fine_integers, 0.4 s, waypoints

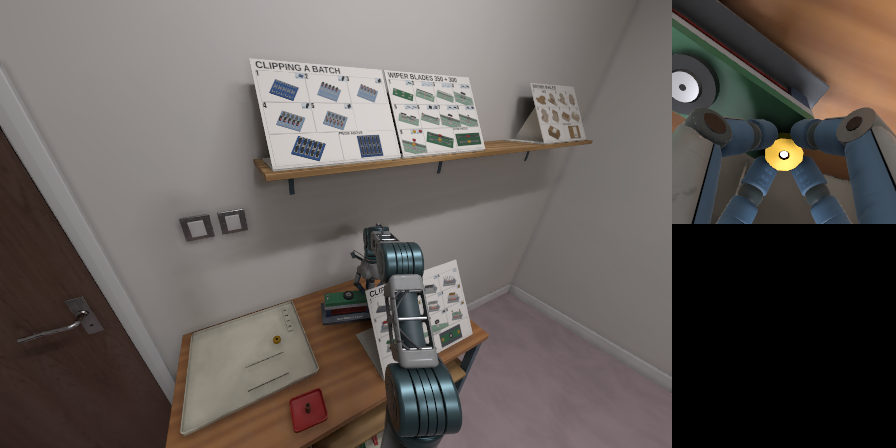R 601 -327 916, 0 0 -100, -47 -88 0, 23, tips 0 -20 157, 21 0 157, 0 22 157, -22 0 157. Base. Camera 22 122 1589, 80 -40 -45, -45 -89 0
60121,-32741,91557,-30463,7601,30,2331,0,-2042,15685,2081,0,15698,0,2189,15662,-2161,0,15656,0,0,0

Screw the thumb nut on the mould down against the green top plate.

60042,-32728,91641,-23444,20949,30,919,0,-934,15167,308,0,14814,0,612,14879,-588,0,14871,2,0,-1
